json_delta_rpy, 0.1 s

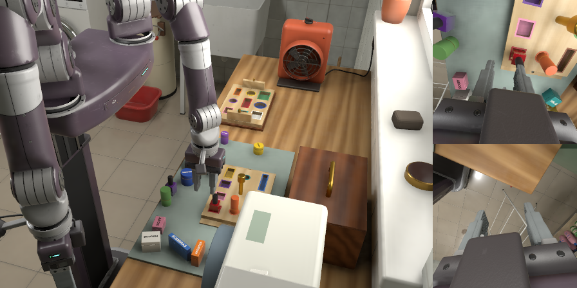R 234 -470 1062, 0 0 -100, 57 -82 0, 60. L 362 -51 952, 0 0 -100, 100 3 0, 34. Base. Camera 635 -853 1722, -23 77 -60, 95 30 1

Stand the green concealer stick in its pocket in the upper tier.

{"left": {"position": {"x": -21.3, "y": -1.7, "z": -2.5}, "rotation": {"roll": 0.0, "pitch": -0.2, "yaw": -0.2}}}
